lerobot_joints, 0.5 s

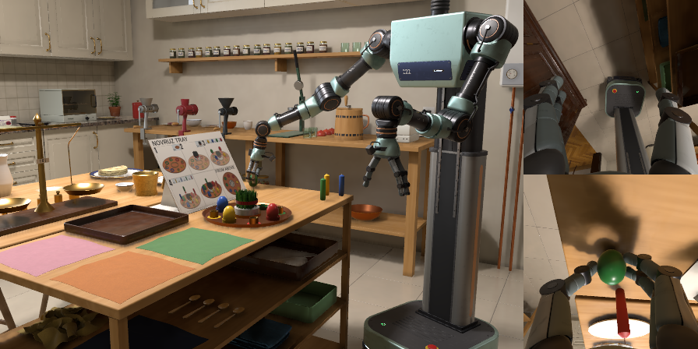R joints 15 45 37 44 -56 -70, 393 -698 798, 11 -16 -98, 83 56 0, 34, tips 0 -26 145, 12 25 146, -12 25 146. L joints 19 -10 89 -10 -108 90, 511 175 922, 0 0 -100, 0 -100 0, 126, tips 0 75 145, 12 -74 147, -12 -74 147. Torso joints 830. Base. Camera 1660 1176 1226, -56 -81 -18, -82 57 0
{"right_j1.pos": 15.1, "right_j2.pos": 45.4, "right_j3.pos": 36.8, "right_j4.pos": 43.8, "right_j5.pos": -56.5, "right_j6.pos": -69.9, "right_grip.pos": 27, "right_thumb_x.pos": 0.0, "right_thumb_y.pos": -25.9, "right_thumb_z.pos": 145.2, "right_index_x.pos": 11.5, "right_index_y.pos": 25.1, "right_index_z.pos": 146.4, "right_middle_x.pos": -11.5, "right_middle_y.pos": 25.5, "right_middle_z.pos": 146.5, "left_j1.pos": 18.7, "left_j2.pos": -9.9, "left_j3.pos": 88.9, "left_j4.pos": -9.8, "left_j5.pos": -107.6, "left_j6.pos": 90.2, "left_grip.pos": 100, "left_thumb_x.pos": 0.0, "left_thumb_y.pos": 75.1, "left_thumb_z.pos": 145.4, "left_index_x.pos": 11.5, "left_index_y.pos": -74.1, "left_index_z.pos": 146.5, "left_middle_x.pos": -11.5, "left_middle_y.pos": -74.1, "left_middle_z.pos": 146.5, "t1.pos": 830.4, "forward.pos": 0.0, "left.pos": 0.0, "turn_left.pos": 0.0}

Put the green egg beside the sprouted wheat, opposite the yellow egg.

{"right_j1.pos": -0.5, "right_j2.pos": 52.9, "right_j3.pos": 63.3, "right_j4.pos": 49.6, "right_j5.pos": -64.1, "right_j6.pos": -55.8, "right_grip.pos": 15, "right_thumb_x.pos": 0.0, "right_thumb_y.pos": -17.9, "right_thumb_z.pos": 143.2, "right_index_x.pos": 11.5, "right_index_y.pos": 19.3, "right_index_z.pos": 145.2, "right_middle_x.pos": -11.5, "right_middle_y.pos": 18.7, "right_middle_z.pos": 144.7, "left_j1.pos": 18.7, "left_j2.pos": -9.8, "left_j3.pos": 88.8, "left_j4.pos": -9.7, "left_j5.pos": -107.6, "left_j6.pos": 90.2, "left_grip.pos": 100, "left_thumb_x.pos": 0.0, "left_thumb_y.pos": 75.2, "left_thumb_z.pos": 145.4, "left_index_x.pos": 11.5, "left_index_y.pos": -74.1, "left_index_z.pos": 146.5, "left_middle_x.pos": -11.5, "left_middle_y.pos": -74.1, "left_middle_z.pos": 146.5, "t1.pos": 830.4, "forward.pos": 0.0, "left.pos": 0.0, "turn_left.pos": 0.0}
